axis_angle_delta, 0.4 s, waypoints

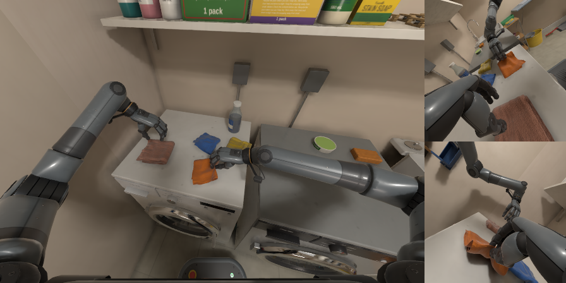R 480 -15 902, 12 49 -86, 22 84 50, 0, tips 16 43 122, 24 57 125, 6 57 125, -13 51 121. L 594 261 967, -1 0 -100, -3 100 0, 46, tips 16 -15 124, 26 -78 125, 6 -78 125, -15 -78 120. Base. Head 0 46. Camera 131 0 1416, 70 0 -72, 0 -100 0

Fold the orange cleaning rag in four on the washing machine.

right position: -0.6 -2.8 -1.4; rotation: 0.97 -0.23 -0.02 4.0; thumb: 0.2 1.4 -0.5; index: -0.1 -1.1 -0.4; middle: 0.0 -0.6 -0.3; ring: 0.0 0.0 0.0
left position: 0.0 0.0 -0.1; rotation: -0.81 -0.18 0.55 0.2; gripper: 4.6; thumb: 0.0 0.0 0.0; index: 0.0 0.1 0.0; middle: 0.0 0.1 0.0; ring: 0.0 0.0 0.0
base: 0.0 0.0 0.0
